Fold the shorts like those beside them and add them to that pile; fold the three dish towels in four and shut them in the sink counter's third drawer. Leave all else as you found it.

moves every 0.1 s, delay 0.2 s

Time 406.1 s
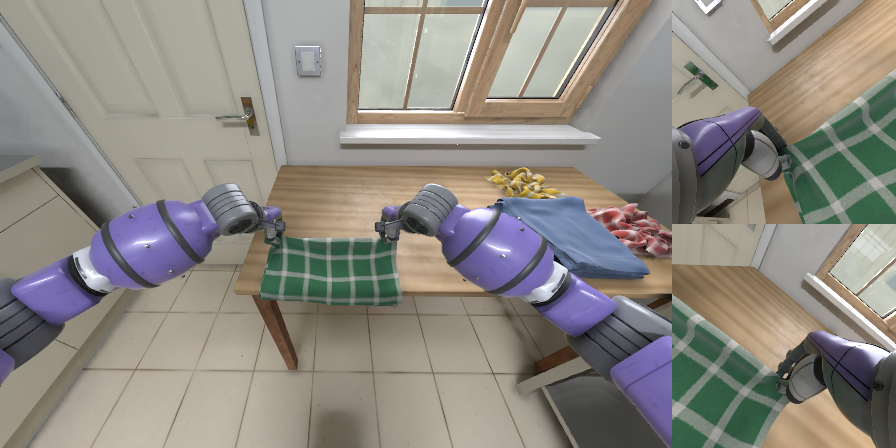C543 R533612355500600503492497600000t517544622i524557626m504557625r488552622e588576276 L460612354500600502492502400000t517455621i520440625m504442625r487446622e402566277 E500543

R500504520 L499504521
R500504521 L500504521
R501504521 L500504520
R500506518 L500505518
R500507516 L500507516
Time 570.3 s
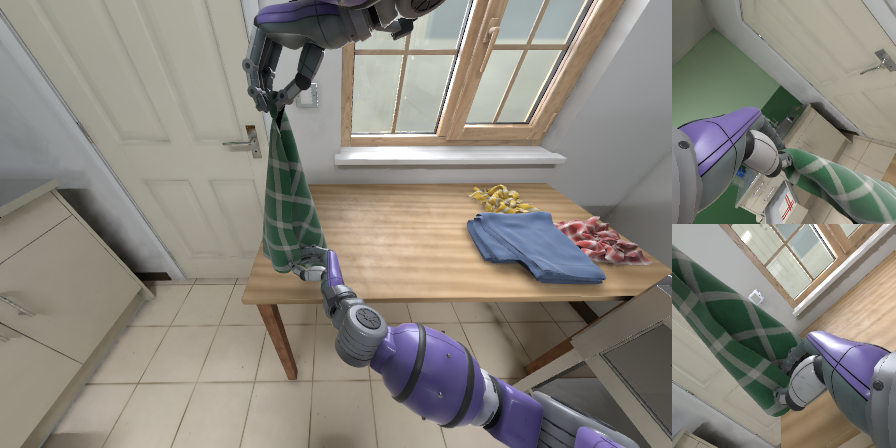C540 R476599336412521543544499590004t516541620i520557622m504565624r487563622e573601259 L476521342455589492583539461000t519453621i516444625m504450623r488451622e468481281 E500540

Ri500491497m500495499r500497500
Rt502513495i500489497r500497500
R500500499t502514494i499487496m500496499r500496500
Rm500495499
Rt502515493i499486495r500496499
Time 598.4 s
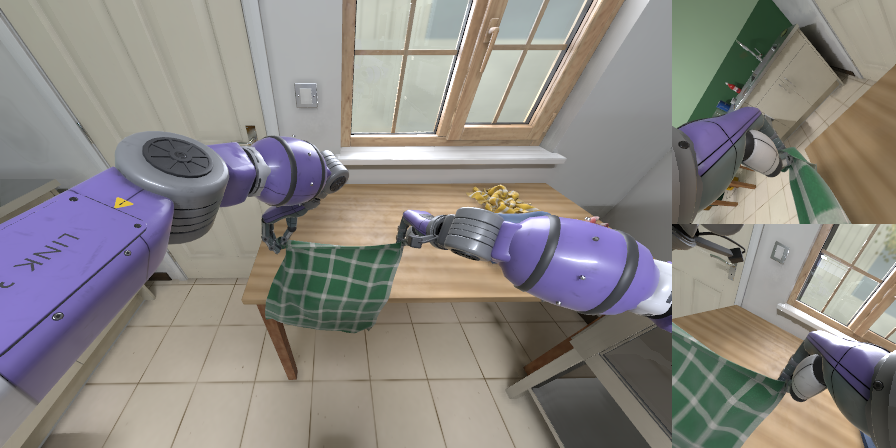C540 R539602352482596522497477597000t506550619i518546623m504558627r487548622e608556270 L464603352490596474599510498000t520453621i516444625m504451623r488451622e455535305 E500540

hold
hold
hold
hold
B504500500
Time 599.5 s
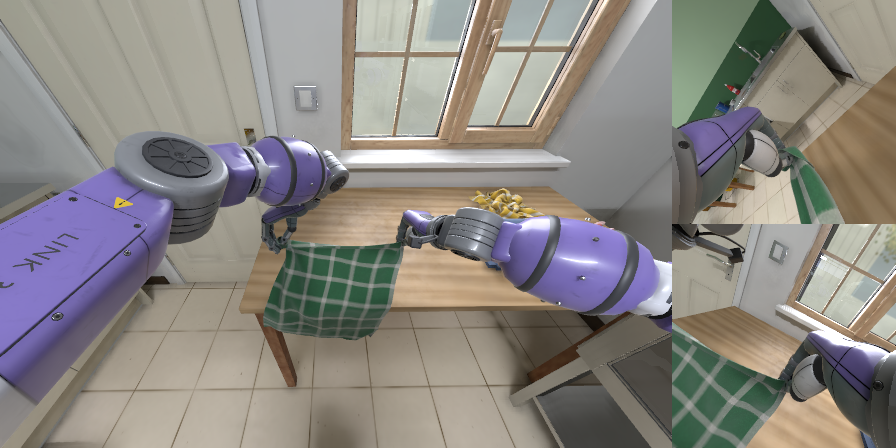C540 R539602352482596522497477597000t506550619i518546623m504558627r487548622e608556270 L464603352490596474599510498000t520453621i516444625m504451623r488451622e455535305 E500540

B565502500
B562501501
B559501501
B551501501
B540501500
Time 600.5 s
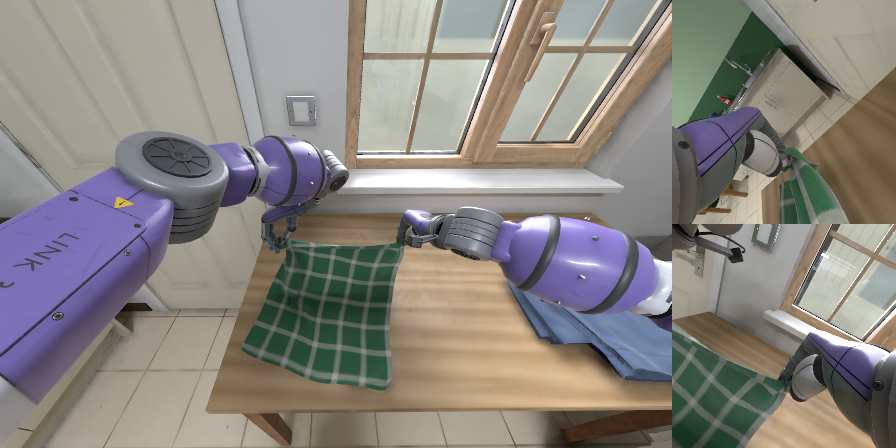C540 R539602351482596522497477597000t506550619i518546623m504558627r487548622e608556269 L464603351490596473599510498000t520453621i516444625m504451623r488451622e455534304 E500540

hold
hold
hold
hold
hold
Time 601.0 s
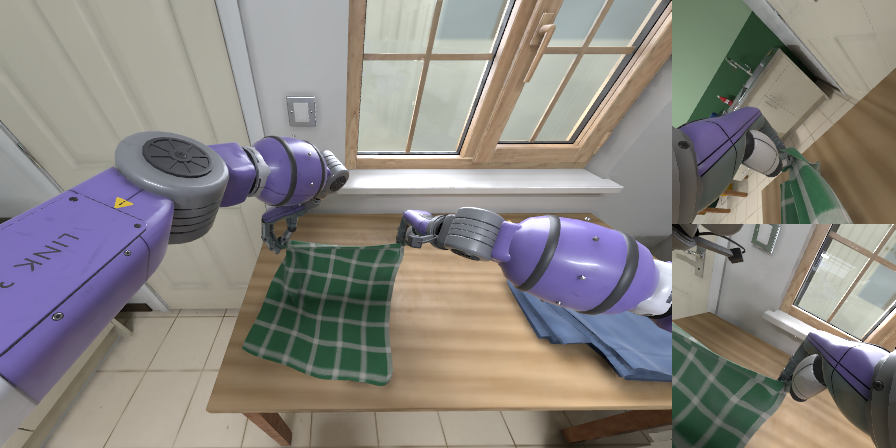C540 R539602352482596522497477597000t506550619i518546623m504558627r487548622e608556270 L464603351490596474599510498000t520453621i516444625m504451623r488451622e455535305 E500540

R500500500 L500500500
E500509
E500530
E500555
E500568
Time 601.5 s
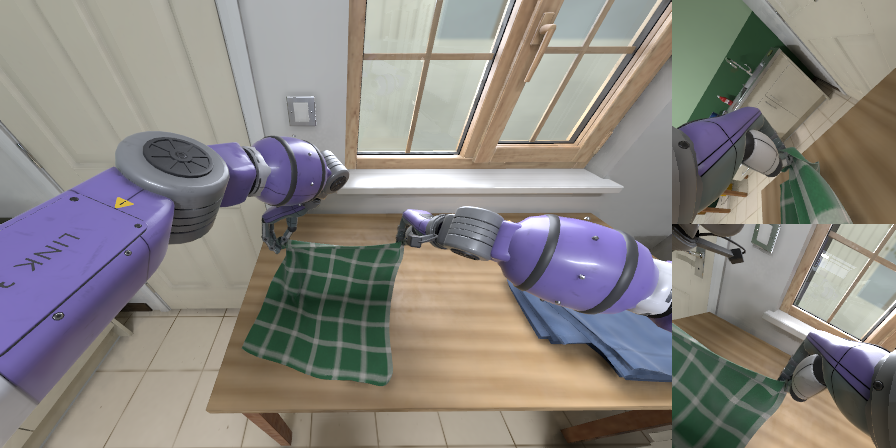C541 R539601352482596522497477597000t506550619i518546623m504558627r487548622e608556270 L464603352490596474599510498000t520453621i516444625m504451623r488451622e455534305 E500541

E500559
hold
hold
hold
hold
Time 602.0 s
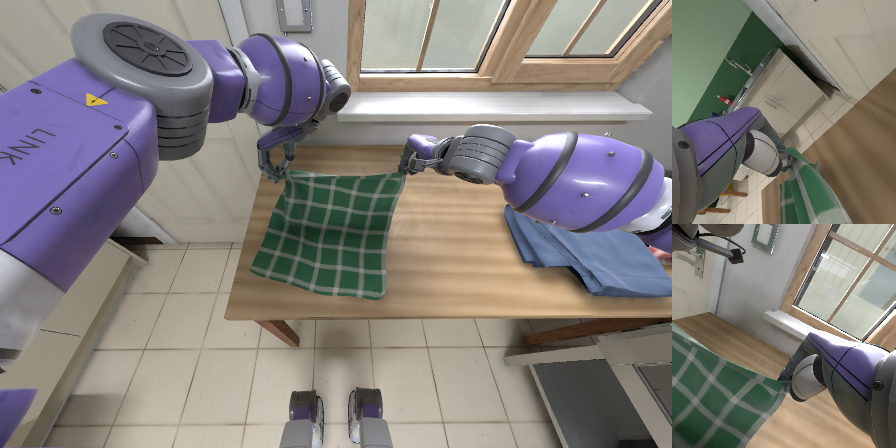C557 R539596355482596522496477597000t506550619i518546623m504558627r487548622e608550273 L464597354490596474599510498000t520453621i516444625m504451623r488451622e455529308 E500557

hold
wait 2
R499501493500501500500 L499502496501501499500
R498502486499502500500 L498504491502502499500
R498502482 L497505488503502499500
R498501482499502499500 L497505488503502499500
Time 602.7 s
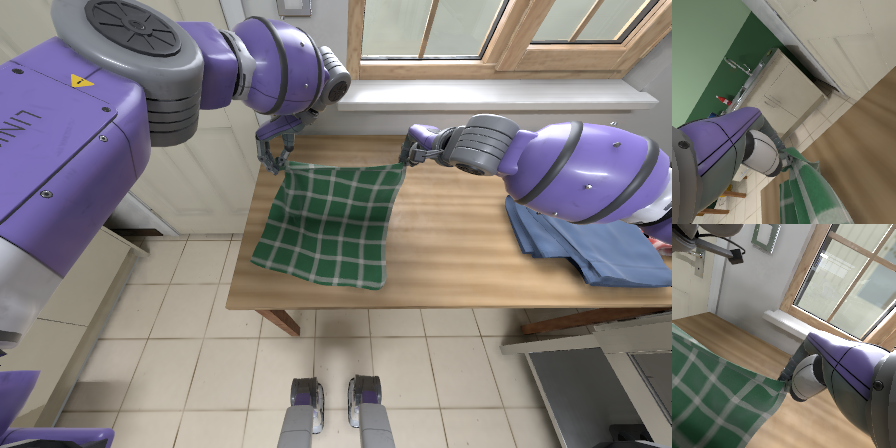C557 R538596351483596522498478597000t506550619i518546623m504558627r487548622e609551273 L463599352490597476600509496000t520453621i516444625m504451623r488451622e451528308 E500557

R498502482498502499500 L497505488503502499500
R497502483498502499500 L497505488503502498500
R497502483 L497505488502502498500
R497502482499502500500 L497505488502502499500
R497506481498503499500 L497507487503502499500
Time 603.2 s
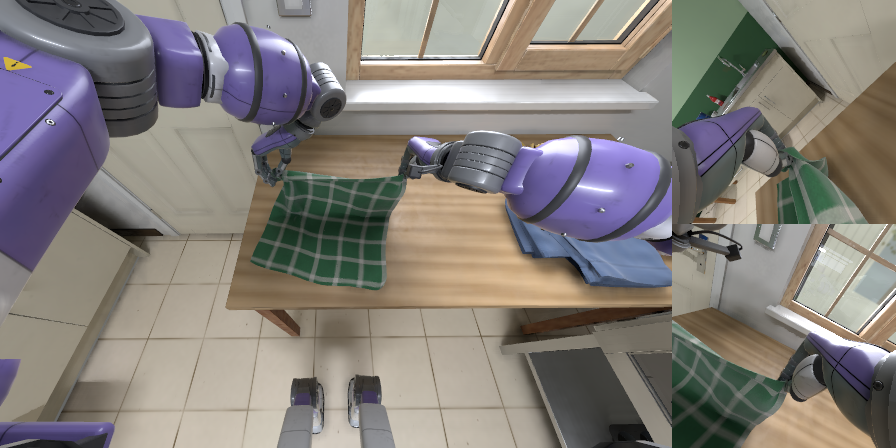C557 R537597342484597520501480598000t506550619i518546623m504558627r487548622e610552270 L462602346492598481599507493000t519453621i516444625m504451623r488451622e442525307 E500557

R497511480498503499500 L496510485
R496513479498502499500 L496511485502501499500
R497513479499502499500e500505498 L496511485502502499500e491498497
R496513479499502499500 L496510485502502499500
R496513480498503499500 L496510485502502499500
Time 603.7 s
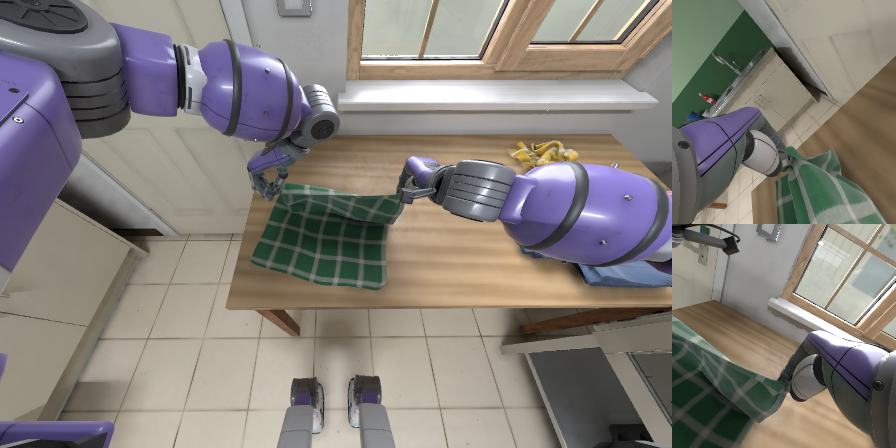C557 R535602332486597519505482598000t506550619i518545622m504558627r487548622e610554268 L461606339493599486599506490000t519453621i516443625m504451623r488451622e436525306 E500557

R496513480498503498500 L496511485502502499500
R496514479498502498500 L496512485502501499500
R496515480499502499500 L496512484502501499500
R496515481499502499500 L496512485
R496515480498502499500 L495513485501501499500
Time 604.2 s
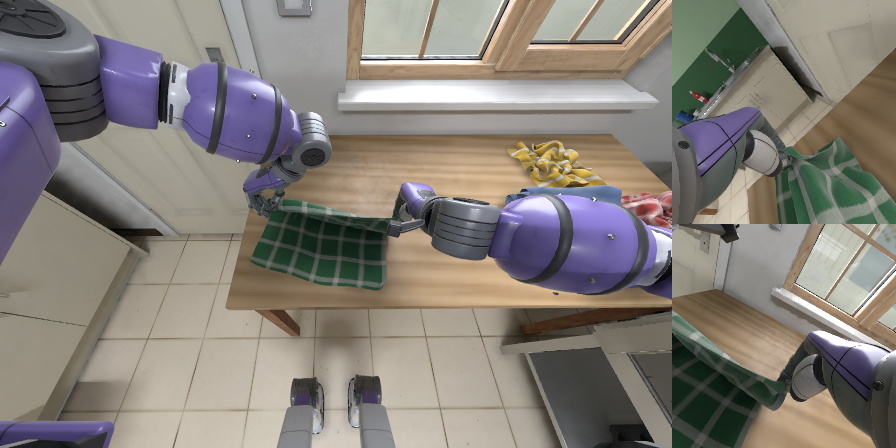C557 R533609321489598517509484598000t506550619i518545622m504558627r487548622e609560267 L459612332494599490599504486000t519452621i516443626m504451623r488451622e431526305 E500557

R496515480498502499500 L496514485502501499500
R496515481499502499500e495509498 L496514485502501499500
R496515480499502499500 L496513485501501499500e491510497
R496515480498502499500 L496513485501502498500e488514496
R496516481 L496514485e488515496
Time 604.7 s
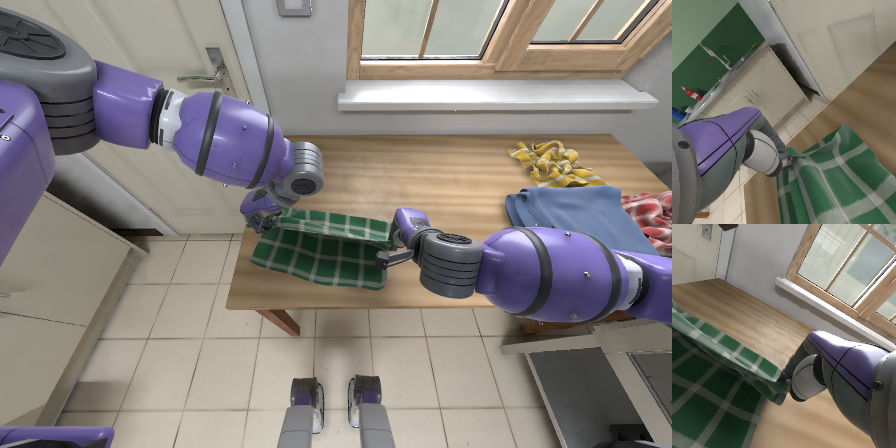C557 R531617311492598515513486598000t506550619i518545622m504558627r487548622e606566265 L457620324496600493599503484000t519452621i516443626m504451623r488451622e427530304 E500557

R497513484498501499500 L496511488502501498500e490512496
R498511487498501499500 L497510490502501498500e491511495
R499511489498501499500 L498509491501501498500e491512495
R498510490498501499500 L498509491501501498500e491512495
R498511489498501500500 L497510491502501498500e491512495
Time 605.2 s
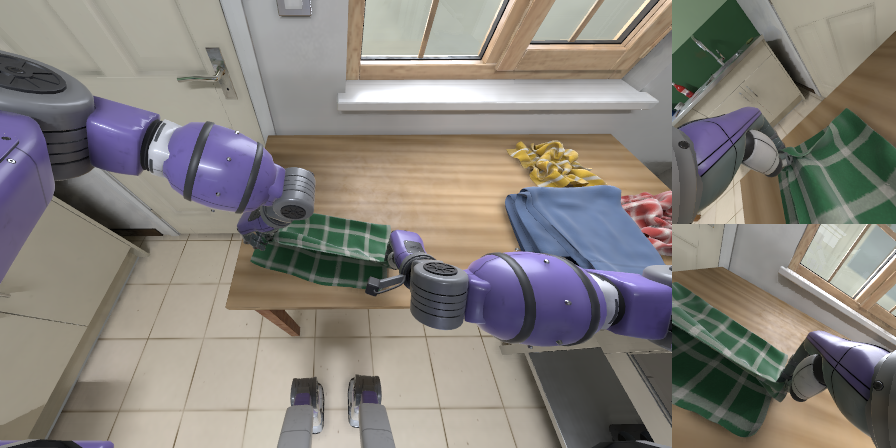C557 R529624303493599512515489598000t506550619i518545622m504558627r487548622e604571263 L456626318500600496598500482000t519452621i516443626m504451623r488451622e422537302 E500557

R499510489498502500500 L497509492502501498500e491511494
R499510489 L498509491501501498500e491512494
R498510490498501499500 L498508492501501498500e492511494
R499507493 L498506495e494507496
hold
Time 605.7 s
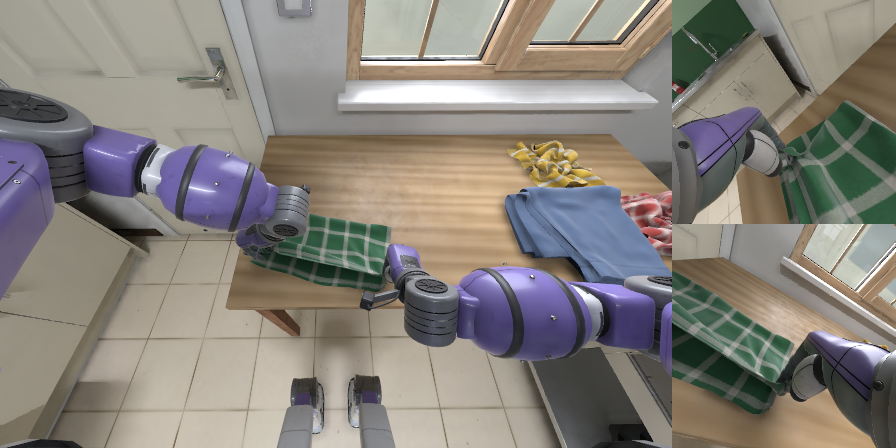C557 R528630297494599509517492598000t506550619i518545622m504558627r487548622e602574262 L455630313503600498598496480000t519452621i516443626m504451623r488451622e417543299 E500557

L500500500
hold
L499500500
R499502498 L497502499501502501500
R497504496500500499500 L496504497501504501500e496507497
R496506495500500498500 L496505497500505502500e495510495
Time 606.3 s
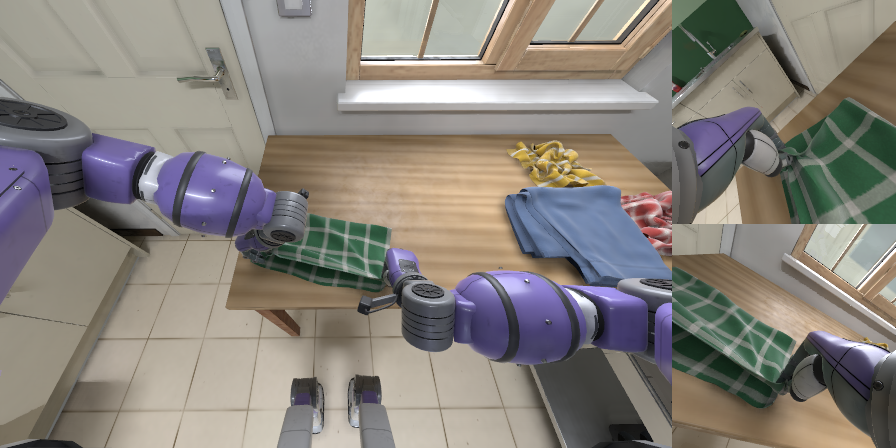C557 R528631296494599508518493598000t506550619i518545622m504558627r487548622e602575262 L454631312503600499598496479000t519452621i516443626m504451623r488451622e416544298 E500557

R496506495499500498500 L495505496500505502500e495509495
R496505496 L495504497501505502500
R497506495500500499500 L495506496500504502500
R498504496500500499500t511510496i502495497m500491495r500502500 L496503499500503501500t498488495i504516494m501500500r500498500
R499502496t510497502i502504501m500496497r500506500 L496501500t497501500i504508497m500495501r500494500e494505496
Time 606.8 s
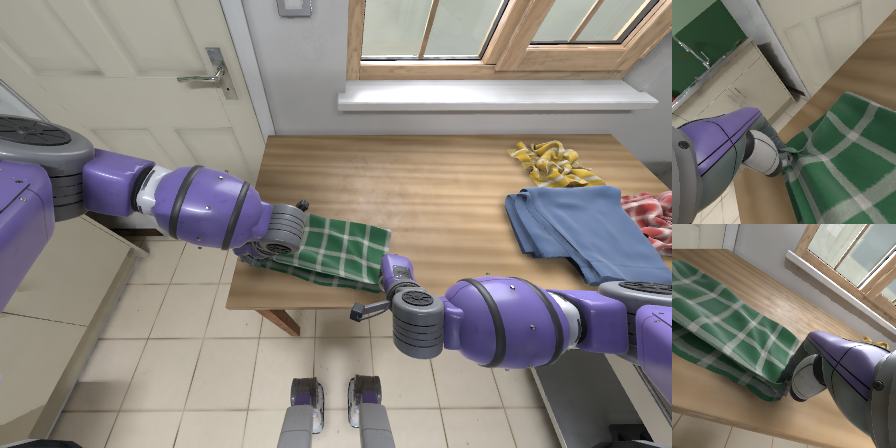C557 R526634293497600508518493598000t506550619i518545622m504558627r487548622e598579262 L452634310500600499595500470000t519452621i516443626m504451623r488451622e415547297 E500557

R500500497t509485505i502514503m500501499r500510500 L496500501t495512503i503499499m500490502r500490500
R500500497i501513504m500499499r500507500 L496500501i501500499m499492502r500493500
R500499498t507479505i501518503m500504499r500508500 L497500502t495514502i501494500m500491502r500492500
R499500497t505490502i500507501m500502499r500503500 L497500501t498506501i501496501m500497501r500496500
R499500497t501493501i500507500m500506500r500507500 L497500501t500506500i500493500m500494500r500493500
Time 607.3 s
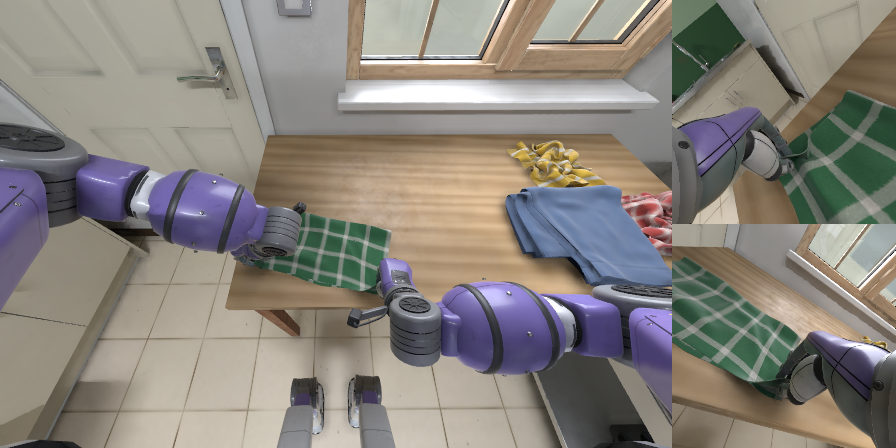C557 R526634292497600508518493598014t515532625i521561626m504560625r487559622e598579261 L450634311500600499595500469012t514467624i521440625m504440625r488440622e412548295 E500557

R499500497t500500499i499500500m500502500r500503500 L497500501t501501500i500498500m500498500r500498500
R499500497t499496499i500504499m500506500r500507500 L497500501t501505500i500494500m500494500r500494500
R499500497i500503500 L497500501i500496500
R499500496t499497500 L496500501
R499500495499500500500 L494500502
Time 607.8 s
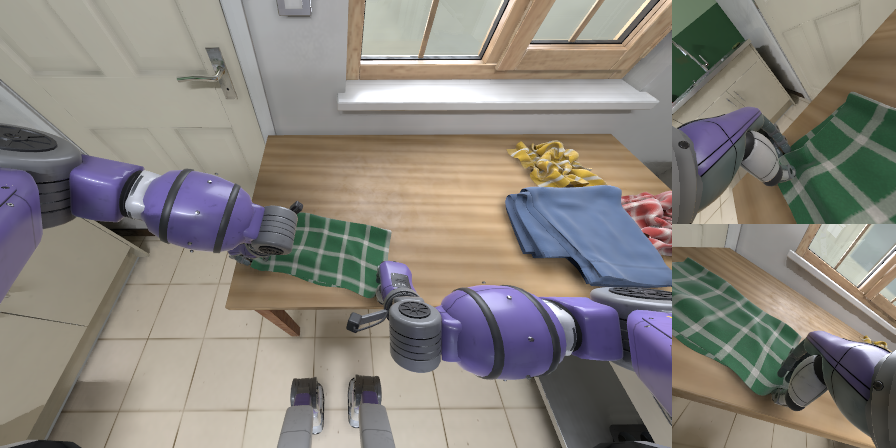C557 R525634290497600508518493598024t515527624i521566625m504566625r487567622e598580261 L449634311500600499595500469024t515472625i521434625m504434625r488433622e411547295 E500557

R499500495498500500500 L493500502
R499500495498500500500 L493500502e493502494
R499500495498500500500 L493500502e492504493
R499500495498500501500 L493500502e492504493
R499500495498500501500 L493500502
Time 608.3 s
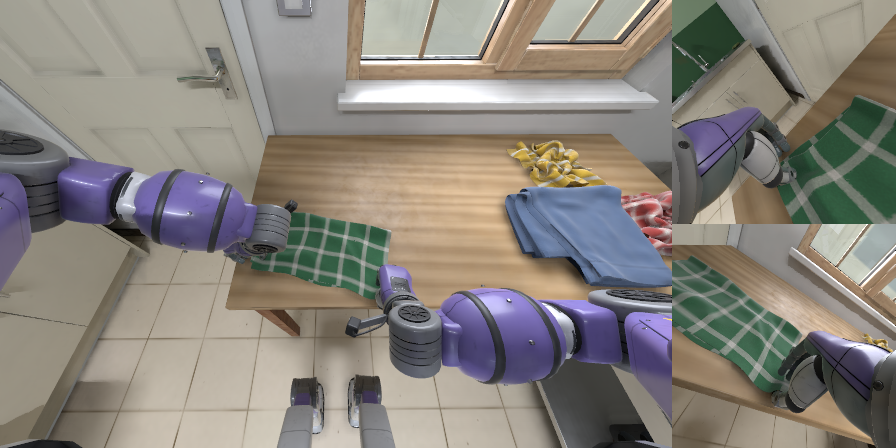C557 R525634287497600505518496598026t515526624i521568626m504567625r487568622e597581260 L445634312500600499595500469026t515474625i521433625m504433625r488432622e408548292 E500557

R500499495498500500500t500499500i500501500m500501500r500501500 L493499503t500501500i500499500m500499500r500499500
R504494498496500499500 L493494502
R509488501494500499500t500497500i500502500m500503500r500502500 L493488502t500502500i500498500m500498500r500499500
R511486502493500499500t500498500m500502500 L493486502t500502500i500498500m500498500r500498500
R512486503493500499500t500498500i500502500m500502500r500502500 L494486502t500502500i500498500m500498500
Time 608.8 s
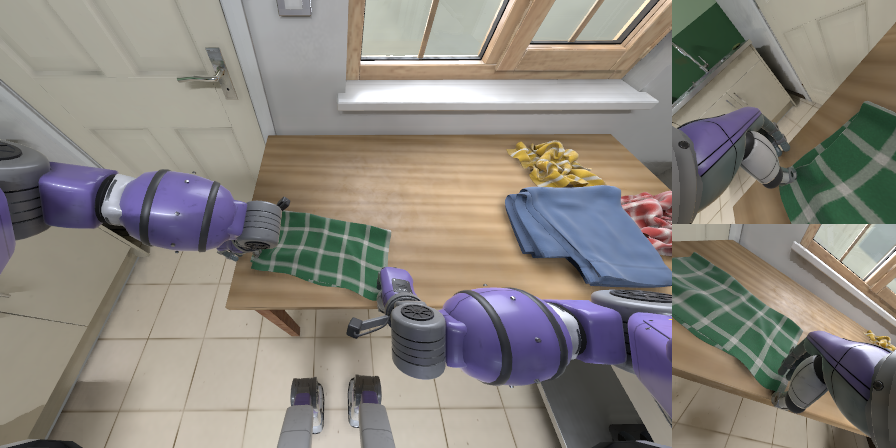C557 R526631286497600498518502598029t515525624i521569626m504569625r487569622e599579260 L442631314500600499595500469028t515474625i521432625m504431625r488431622e404547290 E500557

R515485512497501499500e512482506 L495484501501504501500t500502500r500498500
R517484521501503499500t500498500i500502500m500502500r500502500e513480505 L495484500502508502500t500502500i500498500m500498500r500498500
R519484525503503499500e513481503 L495485499502510503500
R520484526503503499500t500498500i500502500m500502500r500502500e513480501 L495484499502511503500t500502500i500498500m500498500r500498500
R519484526503503499500 L496484499501511503500r500499500
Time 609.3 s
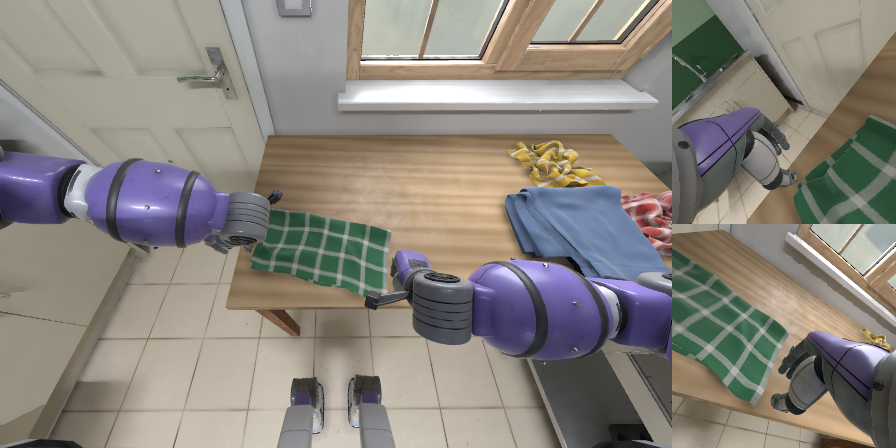C557 R534623293499600495521505598034t515523624i521571626m504572625r487572622e605570262 L439623314498600501592503460033t515477624i521429625m504429625r488428622e400541288 E500557

R519483526504503499500t500498500i500502500m500502500r500502500 L496483500501510503500t500502500i500498500m500498500r500499500
R519485525504503499500m500501500 L496485499501510503500m500499500r500499500
R519484525504503499500t501498500m500501500 L496484499502511503500t500502500m500499500r500498500e492487494
R519484525503503499500m500501500 L495484499502511503500i500499500m500499500e492486493
R519484526503504499500t500498500i500501500m500502500r500501500 L495484499502510503500t500502500i500498500m500498500r500498500
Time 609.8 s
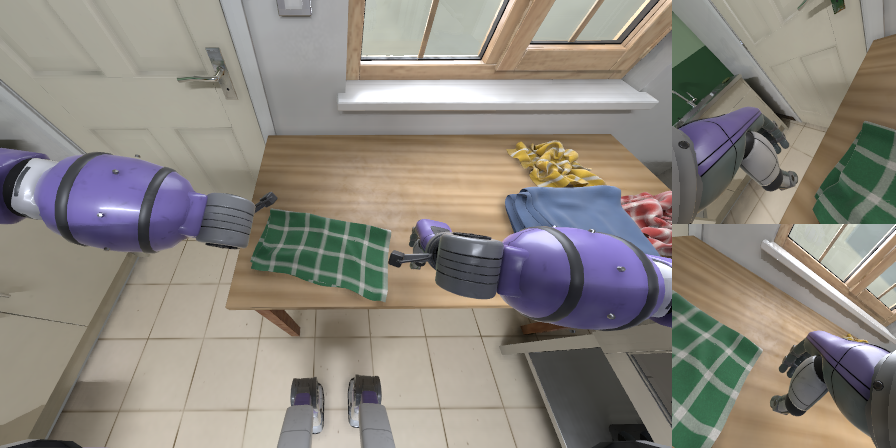C557 R545615307501600501526499597038t515520624i521574626m504573625r487574622e611561262 L436615314493600505582509443038t515479624i521426625m504427625r488426622e395535285 E500557

R519484526504504499500 L496484499501510503500i500499500
R518485524504503499500 L496485499501510502500
R511490514 L498491500501506501500
R504496505 L499497500
hold
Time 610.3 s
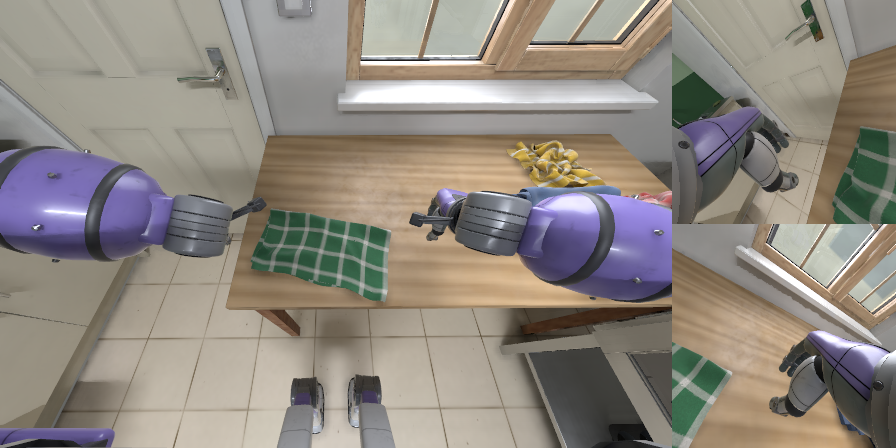C557 R554607319502600507531493595042t515519624i521575626m504575625r487575622e614554261 L434607313490599509570514430041t514481624i521425625m504425626r488424622e390531280 E500557

hold
hold
B499501499
B499504496
B498507492
B498510489
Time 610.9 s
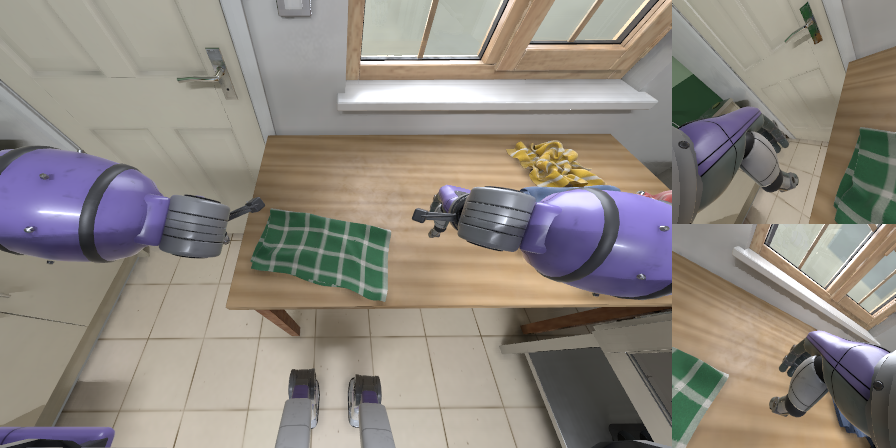C557 R554608319502600507531493595042t515519624i521575626m504575625r487575622e614554261 L434607313490599509570514430041t514481624i521425625m504425626r488424622e390531280 E500557

B497512486
B496515484
B495518481
B495520478
B495522475
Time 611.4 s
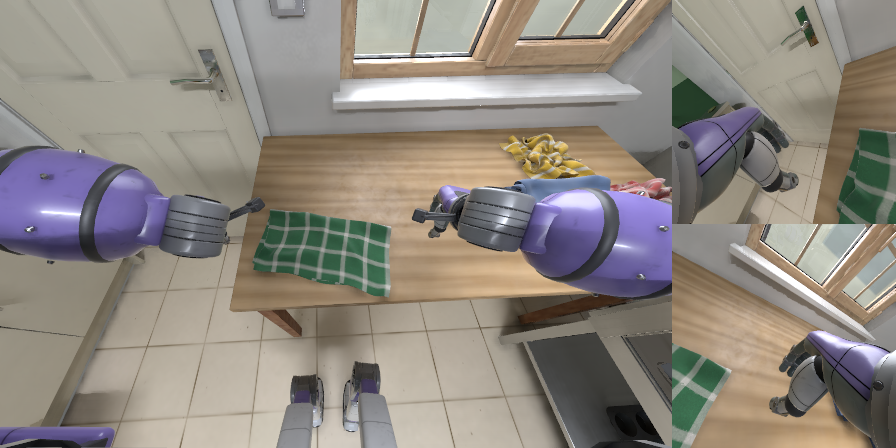C557 R554608319502600507531493595042t515519624i521575626m504575625r487575622e614554261 L434607313490599509570514430041t514481624i521425625m504425626r488424622e390531280 E500557

B494525472
B493527470
B493529468
B493531465
B493533464
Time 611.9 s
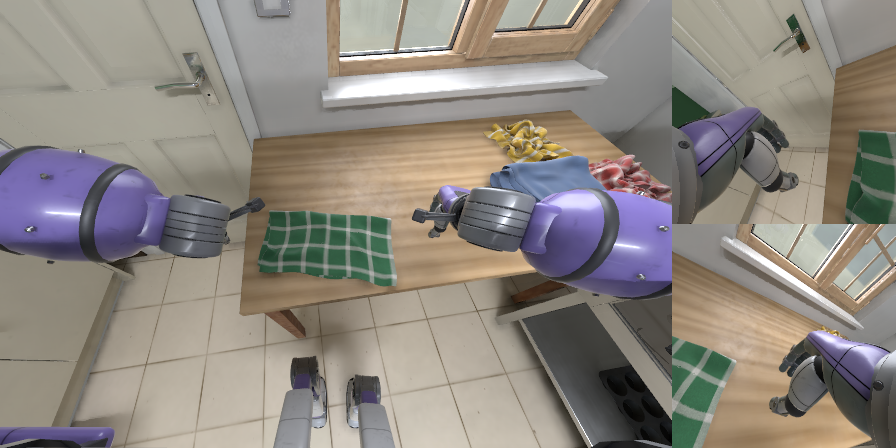C557 R554607319502600507531493595042t515519624i521575626m504575625r487575622e614554261 L434607313490599509571514430041t514481624i521425625m504425626r488424622e390531280 E500557

B492535462
B491536460
B491537459
B491539457
B491539457
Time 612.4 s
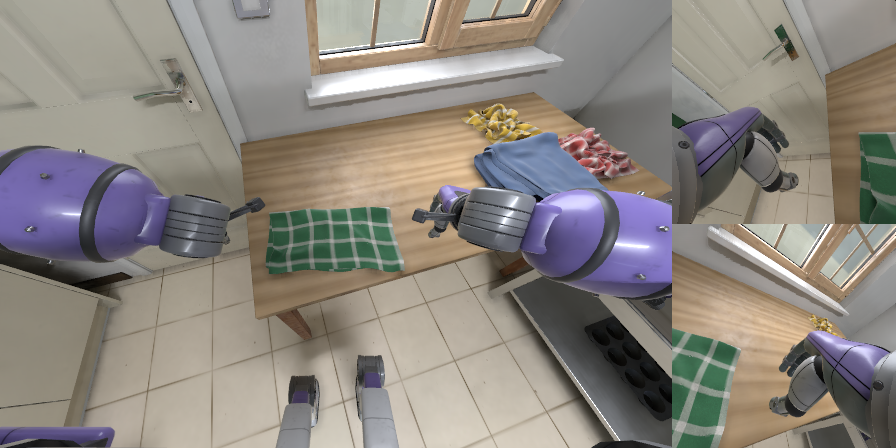C557 R554607319502600507531493595042t515519624i521575626m504575625r487575622e614554261 L434607313490599509570514430041t514481624i521425625m504425626r488424622e390531280 E500557

B491539456
B491541454
B491541455
B491541455
B491542454
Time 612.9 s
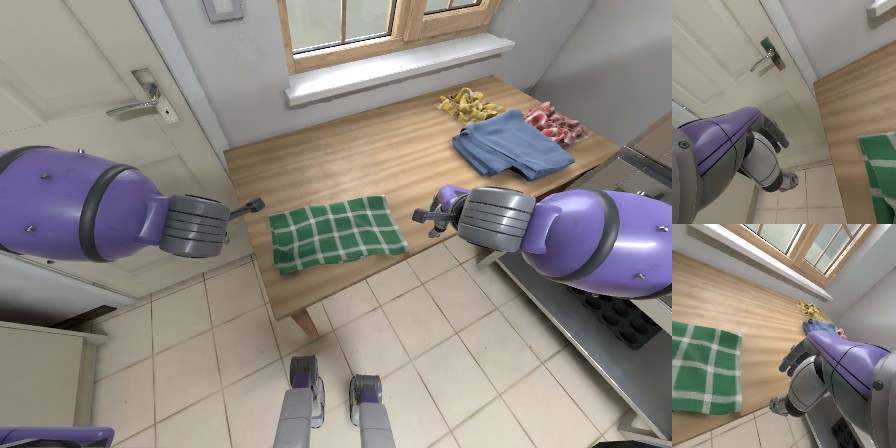C557 R554607319502600507531493595042t515519624i521575626m504575625r487575622e614554261 L434607313490599509571514430041t514481624i521425625m504425626r488424622e391531280 E500557

B491541454
B491541455
B491540456
B491540457
B491538457
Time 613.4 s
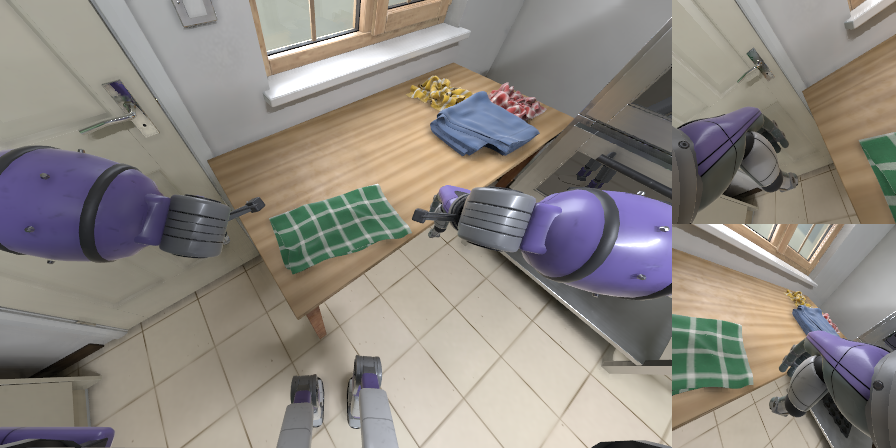C557 R554607319502600507531493595042t515519624i521575626m504575625r487575622e614554261 L434607313490599509571514430041t514481624i521425625m504425626r488424622e390531280 E500557

B491537459
B491536460
B492534463
B493533463
B493531465
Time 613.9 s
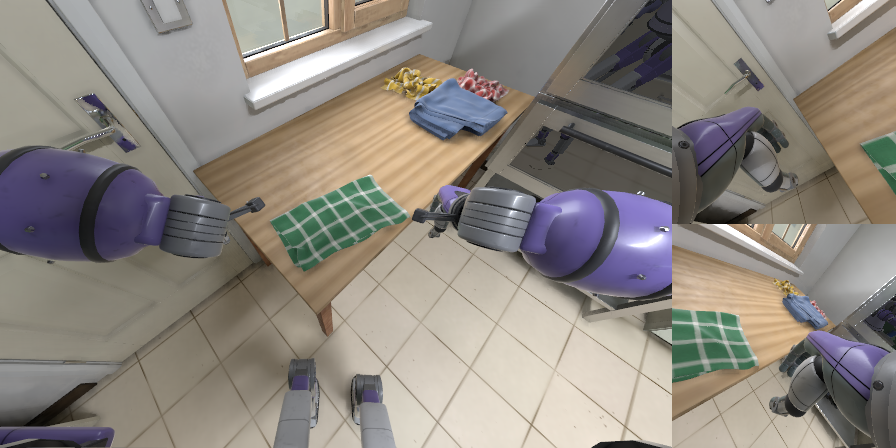C557 R554607319502600507531493595042t515519624i521575626m504575625r487575622e615554263 L434607313490599509570514430041t514481624i521425625m504425626r488424622e391531279 E500557

B493529468
B493527470
B494524474
B495522476
B495520478
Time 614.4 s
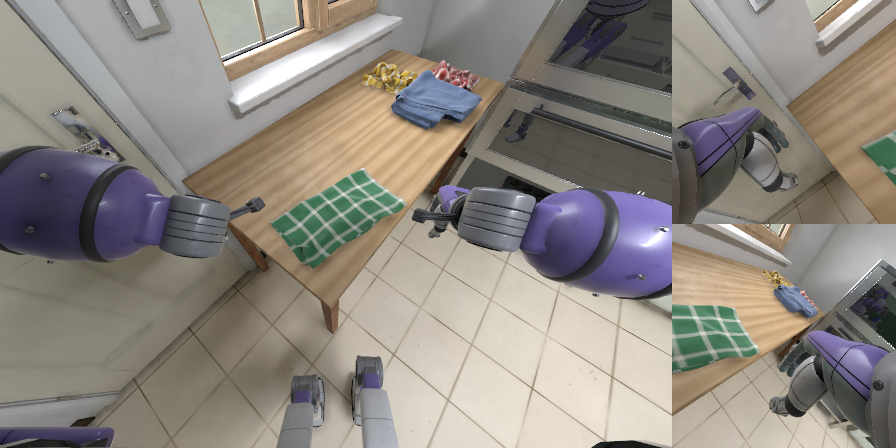C557 R554607319502600507531493595042t515519624i521575626m504575625r487575622e615554262 L434607313490599509570514430041t514481624i521425625m504425626r488424622e391531279 E500557

B496517481
R500500500 B496514484
B497511487
B498509490
B499506493
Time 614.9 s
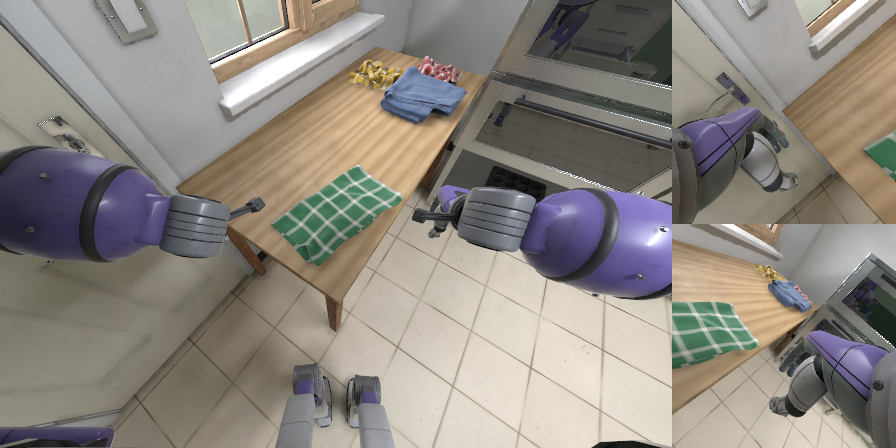C557 R554607319502600507531493595042t515519624i521575626m504575625r487575622e614554261 L434607313490599509570514430041t514481624i521425625m504425626r488424622e391531280 E500557

B499504496
hold
hold
hold
hold
